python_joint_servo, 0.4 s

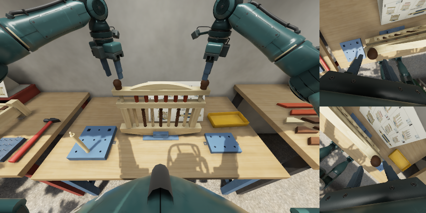R joints 98 29 -69 71 88 -115 161, 542 -197 442, 0 0 -100, 88 -48 0, 56. L joints 108 31 -89 71 102 -105 -164, 541 196 439, 0 -1 -100, -43 -90 1, 56. Torso joints 364. Base. Head 0 42. Camera 113 0 639, 75 0 -67, 0 -100 0
right.servo_j([1.704, 0.511, -1.213, 1.233, 1.538, -2.006, 2.808])
right.gripper.move(0.056)
left.servo_j([1.892, 0.547, -1.556, 1.238, 1.780, -1.825, -2.867])
left.gripper.move(0.056)
torso.move(0.364)
base.move(0.000, 0.000, 0.000)
head.move(0.004, 0.728)

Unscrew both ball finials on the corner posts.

right.servo_j([1.696, 0.556, -1.339, 1.266, 1.581, -1.885, 2.797])
right.gripper.move(0.048)
left.servo_j([1.833, 0.567, -1.577, 1.289, 1.740, -1.754, -2.851])
left.gripper.move(0.048)
torso.move(0.366)
